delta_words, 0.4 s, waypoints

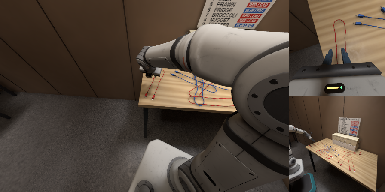R 53 395 485, 19 82 54, 94 1 -34, 29. Base. Head 26 52. Camera 491, 0 78 62, 100 0 0

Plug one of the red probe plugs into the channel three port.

R right 1 B521499474 E500500
